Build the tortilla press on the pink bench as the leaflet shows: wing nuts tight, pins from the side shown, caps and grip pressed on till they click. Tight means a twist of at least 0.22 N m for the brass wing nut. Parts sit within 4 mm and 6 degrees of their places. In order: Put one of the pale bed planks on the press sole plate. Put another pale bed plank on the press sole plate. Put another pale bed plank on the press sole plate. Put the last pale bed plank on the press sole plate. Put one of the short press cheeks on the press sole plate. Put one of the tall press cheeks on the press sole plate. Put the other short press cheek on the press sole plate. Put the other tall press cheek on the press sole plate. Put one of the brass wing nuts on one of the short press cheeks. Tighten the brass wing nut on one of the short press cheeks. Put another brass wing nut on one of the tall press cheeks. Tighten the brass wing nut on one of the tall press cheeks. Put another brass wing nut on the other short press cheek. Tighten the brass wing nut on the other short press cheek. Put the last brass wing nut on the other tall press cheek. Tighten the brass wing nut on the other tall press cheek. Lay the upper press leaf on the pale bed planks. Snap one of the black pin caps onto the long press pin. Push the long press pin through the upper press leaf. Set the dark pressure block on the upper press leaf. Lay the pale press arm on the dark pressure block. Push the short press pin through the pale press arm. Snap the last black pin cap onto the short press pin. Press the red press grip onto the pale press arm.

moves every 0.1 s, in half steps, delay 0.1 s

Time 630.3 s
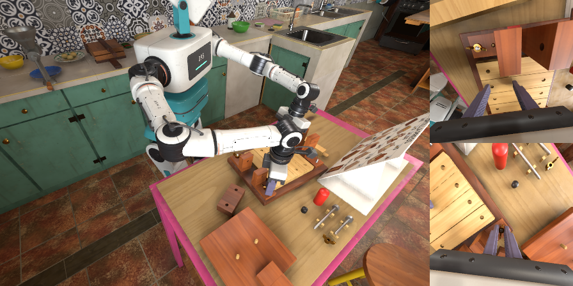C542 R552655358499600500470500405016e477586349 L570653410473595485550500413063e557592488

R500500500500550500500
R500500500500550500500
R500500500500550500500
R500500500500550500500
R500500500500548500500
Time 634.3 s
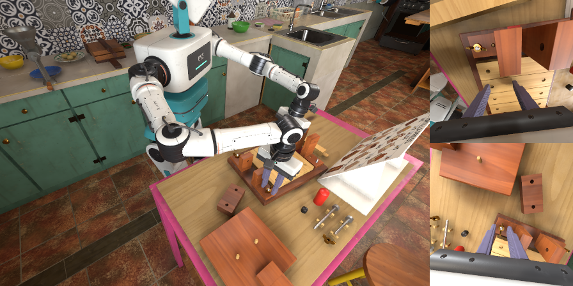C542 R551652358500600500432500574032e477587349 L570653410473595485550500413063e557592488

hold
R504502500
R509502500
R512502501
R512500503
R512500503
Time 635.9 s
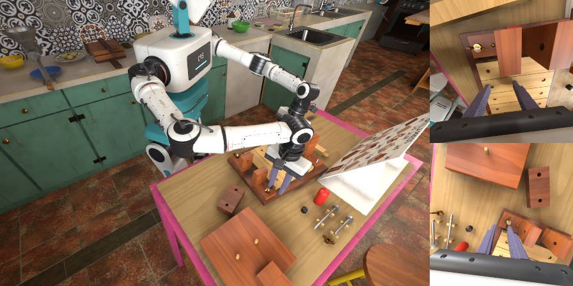C542 R558652358499600500432499574032e484587353 L570653410473595485550500413063e557592488

R512502488
R510502487
R509502485
R509502485
R507502486
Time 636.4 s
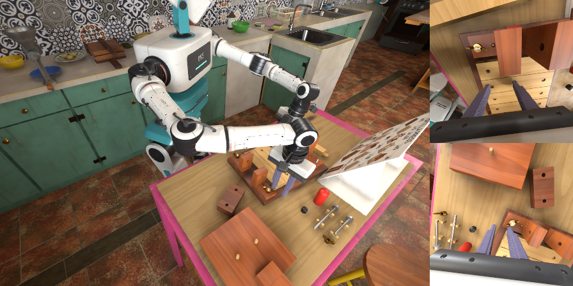C542 R560652356499600500432499574032e486587354 L570653410473595485550500413063e557592488

R501502488
R497502488
R494502487
R495502489
R493502490
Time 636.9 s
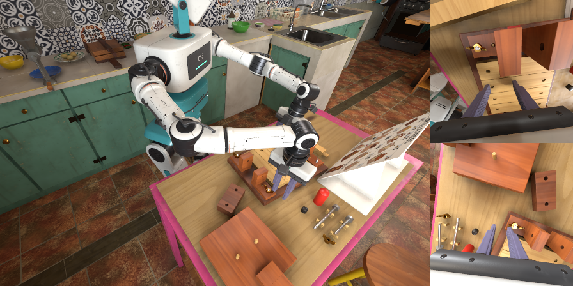C542 R560652353500600500432500574032e485587354 L570653410473595485550500413063e557592488

R493502490
R492502486
R492502486
R490504487
R491504491
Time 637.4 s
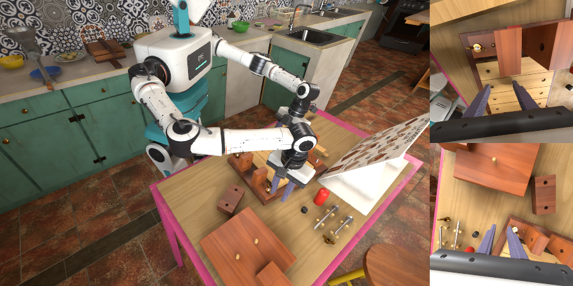C542 R558652351500600500433500574032e483587353 L570653410473595485550500413063e557592488

R490502491
R490502493
R492502492
R492502492
R492502492
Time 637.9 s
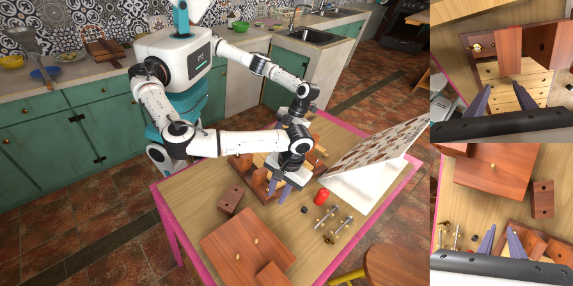C542 R555652349500600500432500574032e481587351 L570653410473595485550500413063e557592488

R492504492
R492504497
R490502502
R492502506
R492502506
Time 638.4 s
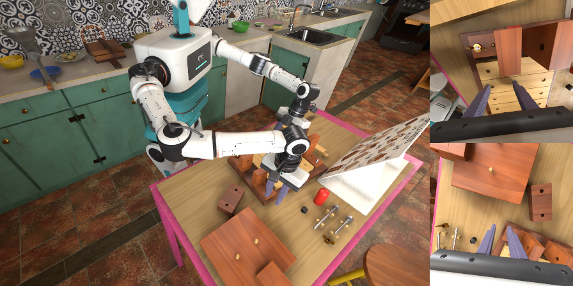C542 R553652349500600500432500574032e478587350 L570653410473595485550500413063e557592488

R492502506
R490502507
R491502509
R493502510
R496502511
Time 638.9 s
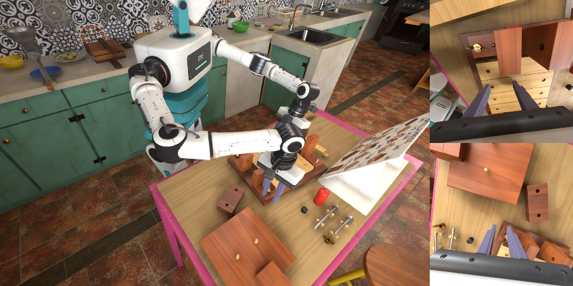C542 R551652350500600499433501574031e476587348 L570653410473595485550500413063e557592488

R494502511
R494502511
R500502509
R506502508
R509502511
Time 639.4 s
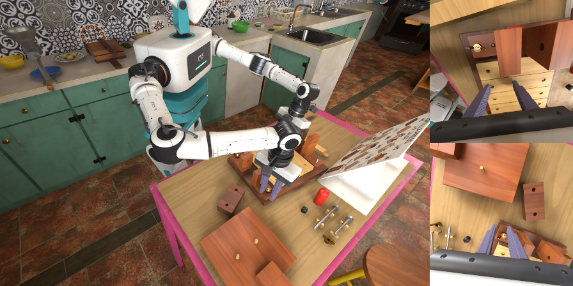C542 R549652353500600500432500574032e475587348 L570653410473595485550500413063e557592488

R511502510
R510502509
R511502510
R514502511
R513502510
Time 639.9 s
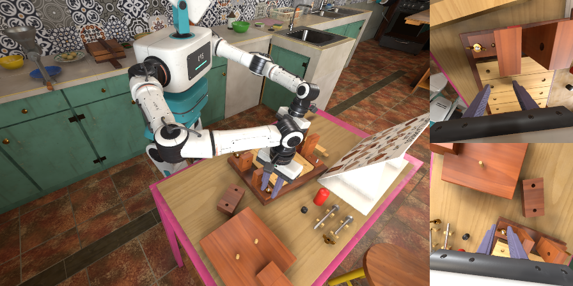C542 R551652356499600500432500574032e477587349 L570653410473595485550500413063e557592488

R512502508
R511502506
R513502505
R513502505
R511502506
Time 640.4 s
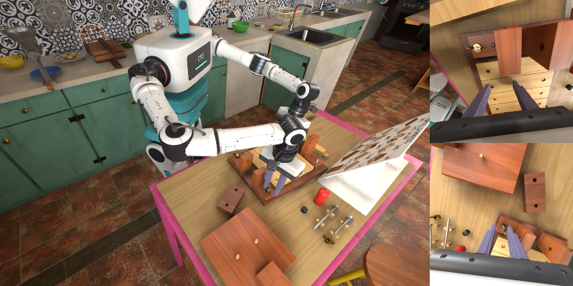C542 R554652358500600500432500574032e480587351 L570653410473595485550500413063e557592488

R511502504
R511502504
R511502506
R512502501
R511502495
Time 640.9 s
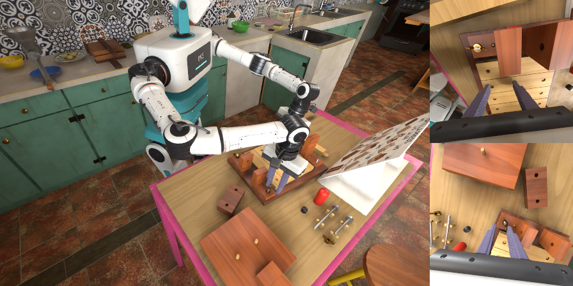C542 R556652360500600500432500574032e482588352 L570653410473595485550500413063e557592488

R512502492
R512502492
R512502492
R513502490
R512502488
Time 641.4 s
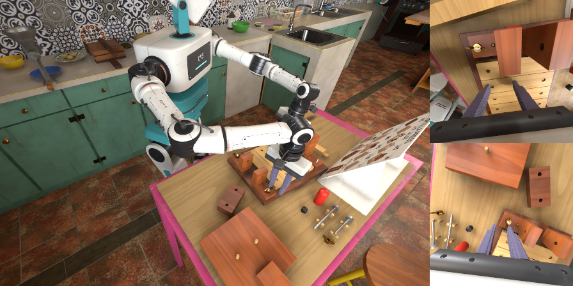C542 R559652358499600500432499574032e484587353 L570653410473595485550500413063e557592488

R510502487
R508504488
R508504488
R507502486
R505502487
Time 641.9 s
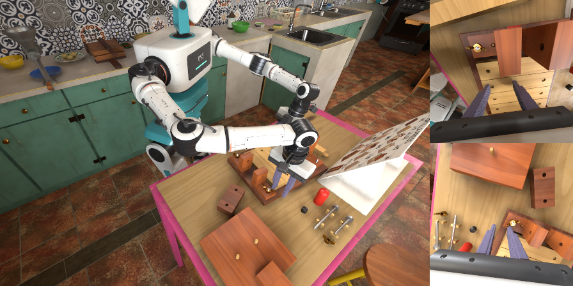C542 R561652355499600500432500574032e486587354 L570653410473595485550500413063e557592488

R501502488
R497502488
R492502488
R492502488
R493502490
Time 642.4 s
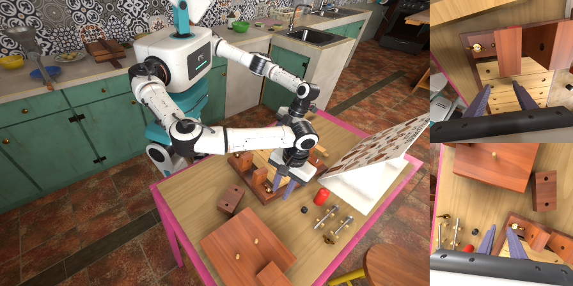C542 R560652353500600500432500574032e485587354 L570653410473595485550500413063e557592488

R492504488
R492504486
R491502484
R491502489
R490502493
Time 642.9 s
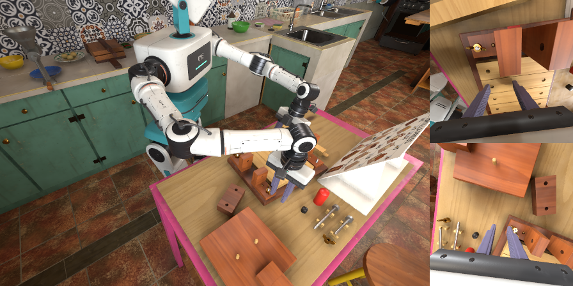C542 R558652350500600500433500574032e483587352 L570653410473595485550500413063e557592488

R490504493
R490504491
R492504492
R493502494
R490502493
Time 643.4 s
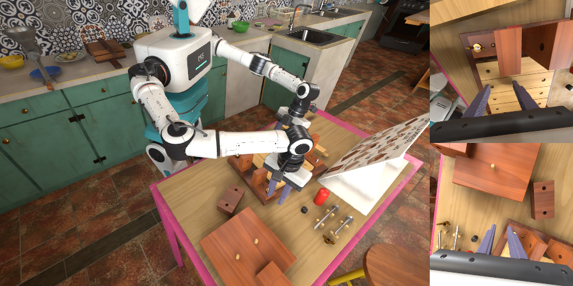C542 R555652349500600500432500574032e481587351 L570653410473595485550500413063e557592488

R491502495
R493502499
R493502503
R492502506
R492502506
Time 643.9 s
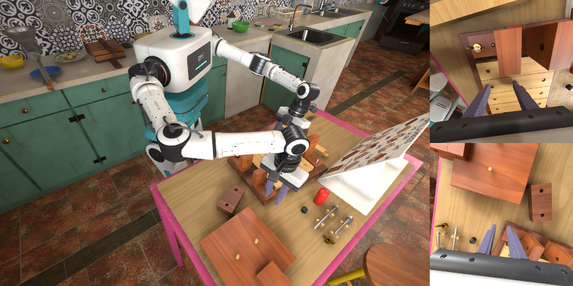C542 R553652349500600500432500574032e478587350 L570653410473595485550500413063e557592488

R490502507
R490502507
R492502508
R494502511
R493502514
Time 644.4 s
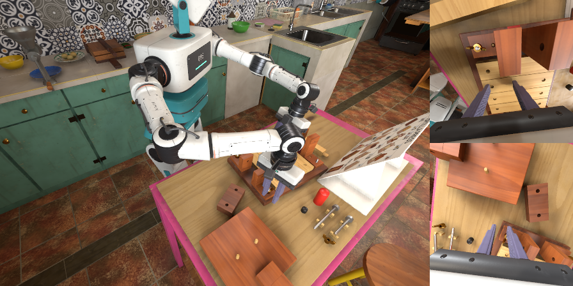C542 R551652350500600499433501574031e476587348 L570653410473595485550500413063e557592488

R493504514
R494504516
R502502499500500500500 L502500499
hold
R500500500 L499502498
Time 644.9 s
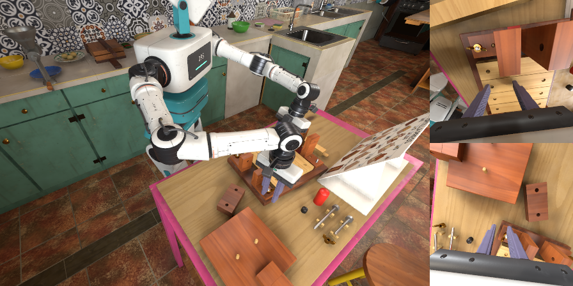C542 R550653351501600498433502574032e475587348 L570653410473595485550501413064e557592488

hold
hold
hold
R501494502
R501488502
R501486502
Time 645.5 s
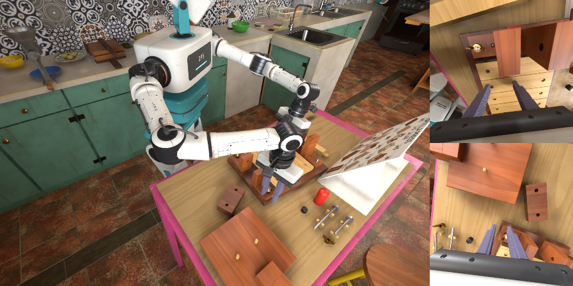C542 R550652351501600498433502574032e475587348 L570653409473595485550500413063e557592488

R502486504502494499500
R502492514503462501500
R504498524503428503497
R505502531502412504497
R503502527500410500500
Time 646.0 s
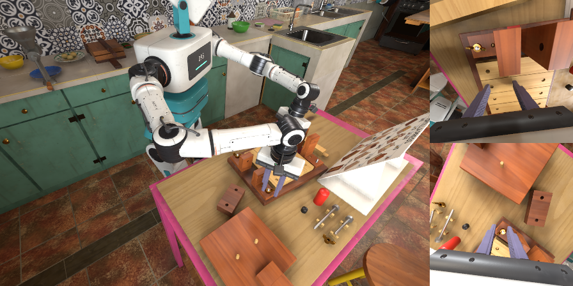C542 R551649355500600501411500545032e476586348 L570653409473595485550500413064e557592488

R503500516500408500500
R501500506500408500500
R501502502500410500500
R499502498500410500500
R501500497502410499500
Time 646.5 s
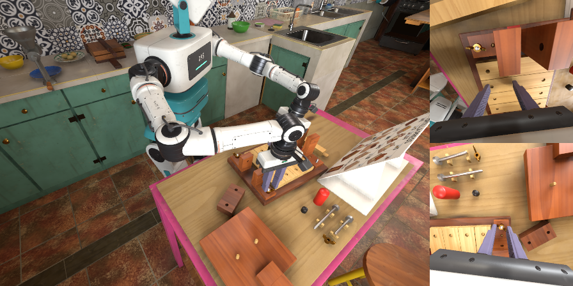C542 R551650358499600500408499460029e477586349 L570653409473595485550500413064e557592488

R502500499501410497500
R500500500499408498500
R500500500500408500500
R500500500500410500500
R500502500500416500500
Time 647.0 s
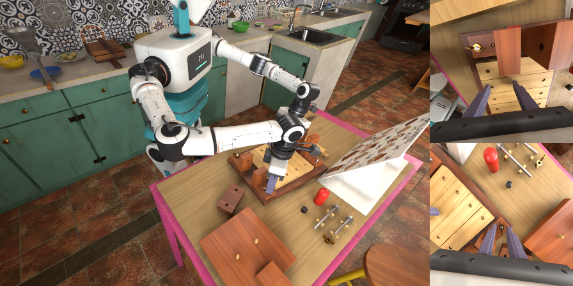C542 R552649358500600501471501404029e477586349 L570653409473595485550500413064e557592488

R500504500500448500500
R500508500500482500500
R500514500
R500518500
R500518500
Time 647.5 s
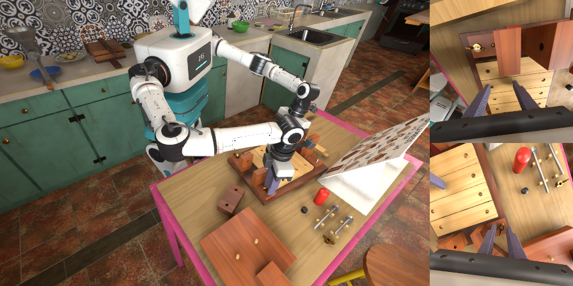C542 R551652358500600500503500400029e477586349 L570653409473595485550500413064e557592488

R500514500
R500510500
R500506500500500500471
hold
hold
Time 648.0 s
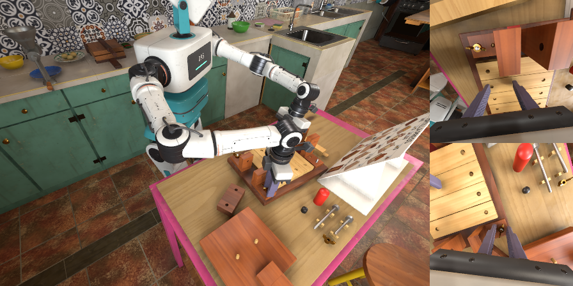C542 R551654358500600500503500400025e477587349 L570653409473595485550500413064e557592488

hold
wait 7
R498498501
hold
hold
R498498501500516500500
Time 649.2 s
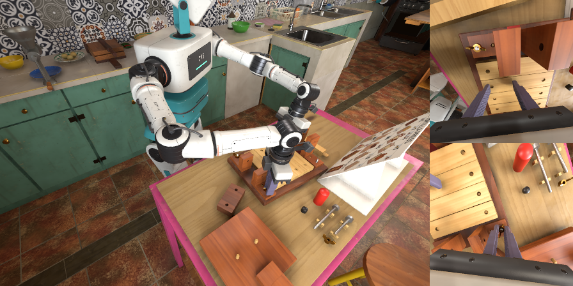C542 R551654358500600500503500400016e477587349 L570653409473595485550500413063e557592488

R498498501500532500500
R498498501500544500500
R500498500501550502500e500492500
R500498500501550502500
R502498499500548500500
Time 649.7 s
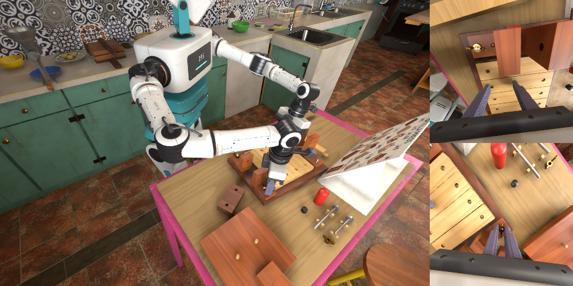C542 R551654358499600501468501405016e477587349 L570653409473595485550500413063e557592488

R502498499499536498500
R502498499500522500500
R500498500500518500500
R500498500500518500500
R500498500500518500500
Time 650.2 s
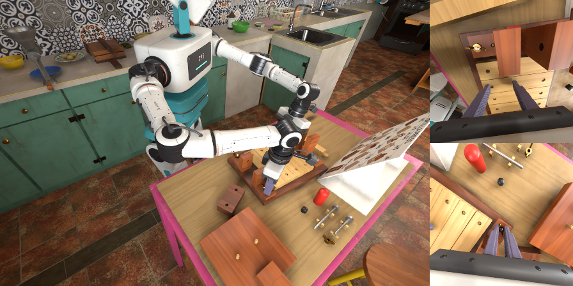C542 R551654358500600501444500417015e477587349 L570653409473595485550500413063e557592488

R500498500500518500500
R500498500500518500500
R500498500500518500500
R500498500500518500500
R500500500500494500500 L500500500
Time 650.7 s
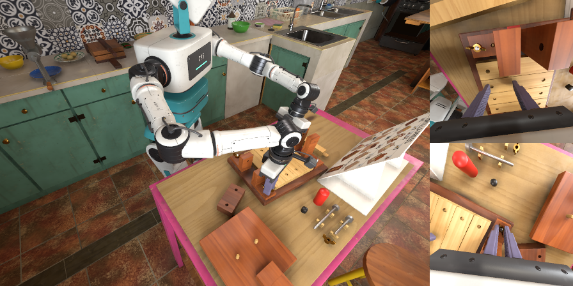C542 R551654358500600501432500427015e477587349 L570653409473595485550500413063e557592488

hold
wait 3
R500500500500500500515
hold
hold
hold
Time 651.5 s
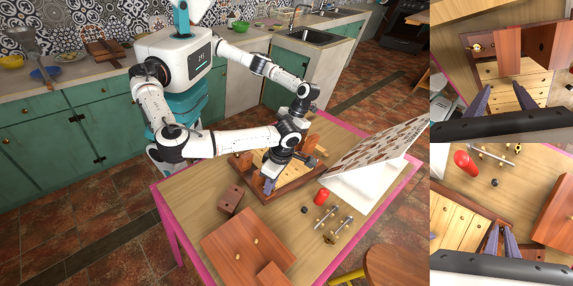C542 R551654358500600501434501424021e477587349 L570653409473595485550500413063e557592488

hold
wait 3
R500480500 L500482500
R496460500 L500462500
R481448491 L500450500
R463450481500498500500 L500450500
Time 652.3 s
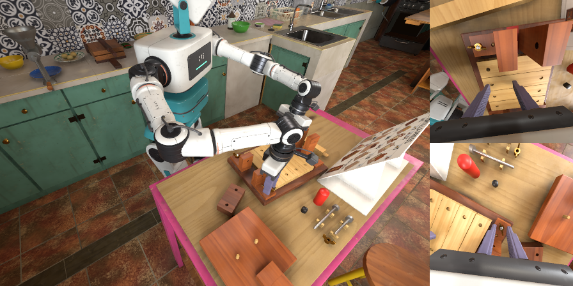C542 R551650358500600501435501424030e476586349 L570649409473595485550500413064e557590488

R439458472 L500444500
R421466465 L498440501
R410470470 L500448500
R405472479501498502500 L500464500
R403474489 L500484500
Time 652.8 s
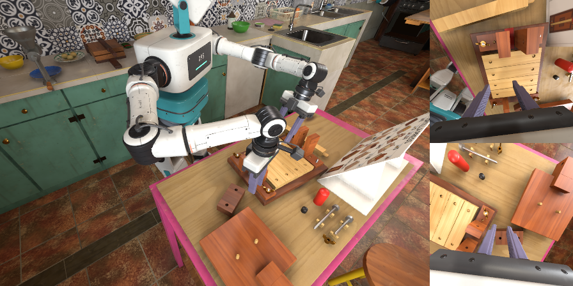C542 R534639351501600500435501424030e459581342 L570634409473595485550500413064e558583487

R403474499 L500496500
R405472507
R407472513501498502500
R413476517 L500500500
R425480518
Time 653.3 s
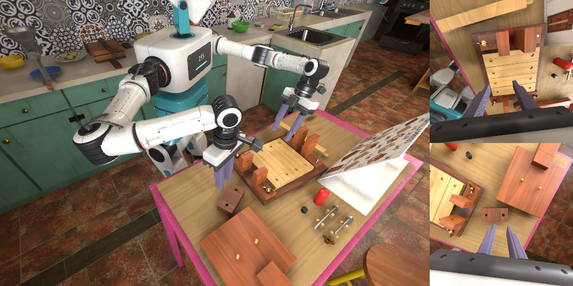C542 R507631351501600500436501423030e434579341 L570632410473595485550500413064e558582487

R446484516501500502500
R462488513
R481494506
hold
hold
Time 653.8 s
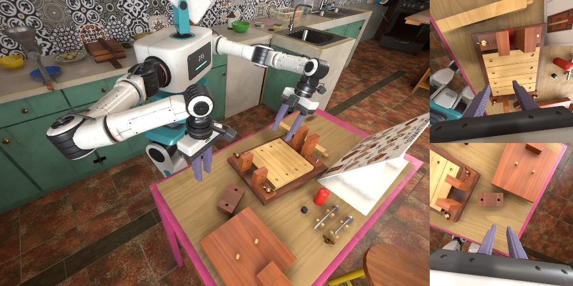C542 R494627354500600500437500423030e421578344 L570632410473595485550500413064e558582487

hold
hold
B500500498
B500500493
B500500486
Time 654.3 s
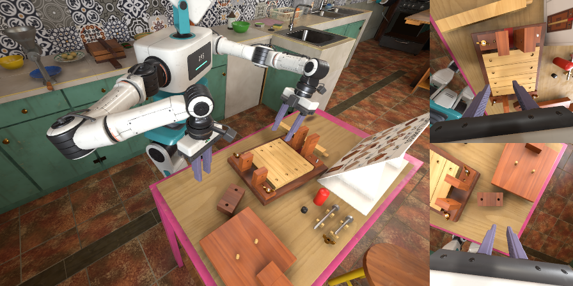C542 R493627354500600500436500423030e421578344 L569632409473595485549500413064e558582487

B500500479
R497500499 B500500471
L499500498 B500500464
B500500458
B500500452
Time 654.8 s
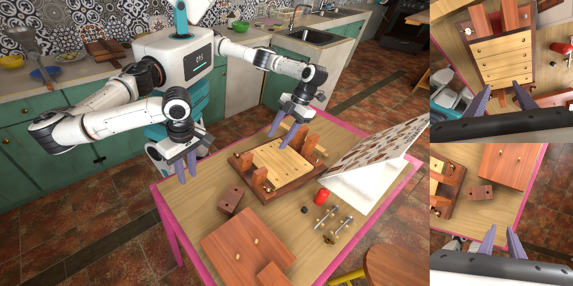C542 R480627351500600500428500430030e409578347 L561632397471595488540500408064e558582477

R498500501 B500500446
L497500499 B500500440
B500500435
B500500431
B500500428
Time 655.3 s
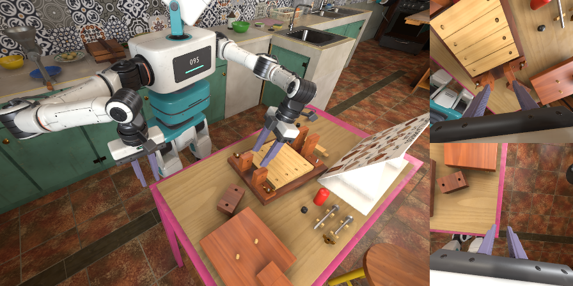C542 R450627349500600500415500448030e381578361 L540632375470595495518500402064e555582455

B500500424
B500500421
R497500499 B500500420
B500500419
B500500418
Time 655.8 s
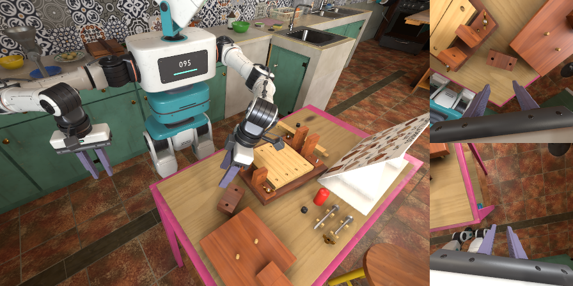C542 R412627356500600500403500476030e350578388 L506632355469595504488501401064e544582427

B500500418
B500500419
B500500420
B500500422
B500500425
